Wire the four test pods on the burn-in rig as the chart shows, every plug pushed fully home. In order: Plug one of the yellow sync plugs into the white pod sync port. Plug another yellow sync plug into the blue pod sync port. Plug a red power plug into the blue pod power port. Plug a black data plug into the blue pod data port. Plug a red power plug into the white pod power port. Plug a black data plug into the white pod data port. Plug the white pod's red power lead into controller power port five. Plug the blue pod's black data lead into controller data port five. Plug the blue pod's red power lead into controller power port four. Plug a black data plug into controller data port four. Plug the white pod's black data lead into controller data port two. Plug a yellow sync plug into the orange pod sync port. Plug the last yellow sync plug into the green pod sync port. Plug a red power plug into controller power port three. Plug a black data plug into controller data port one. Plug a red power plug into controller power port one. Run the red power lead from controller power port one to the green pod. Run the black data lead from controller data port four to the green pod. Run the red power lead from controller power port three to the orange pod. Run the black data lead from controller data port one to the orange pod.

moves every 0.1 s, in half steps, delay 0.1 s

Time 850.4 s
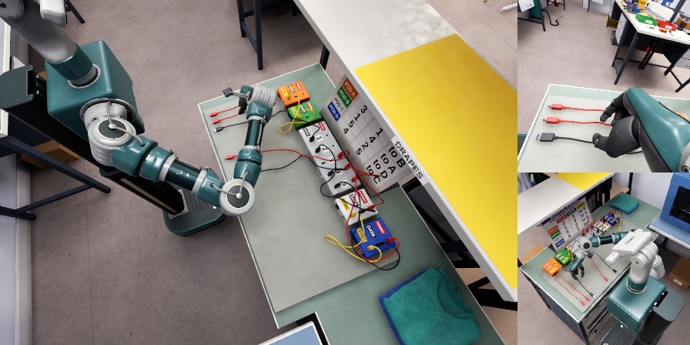C567 R469700401459591497495501600011t515528624i515566625m507543574r490540566l479539559e473662299

R444552526495468532500
R451546522495472528500
R461534517495478521500
R474522512496486514500
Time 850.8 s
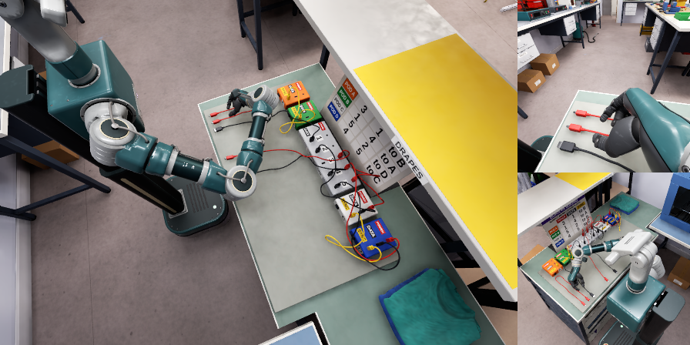C567 R457709405441579483472500596011t515528624i515566625m507543574r490540566l479539559e472671312

R486512508
R495504503498498501500
hold
R498498501500500500500
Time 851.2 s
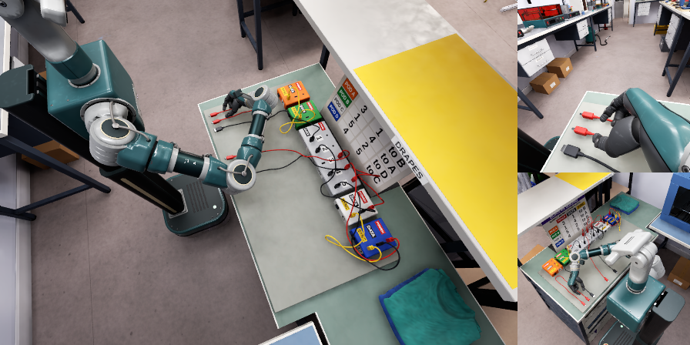C567 R453712407437574477466500594011t515528624i515566625m507543574r490540566l479539559e472674317

R496500500
R490504499
R484510495e499500494
R471518493
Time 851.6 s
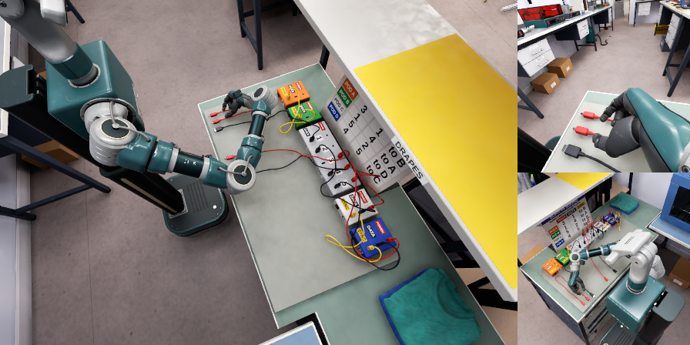C567 R452713406437574477466500594011t515528624i515566625m507543574r490540566l479539559e472674317

R462524489
R459528488
R466528489
R476524493
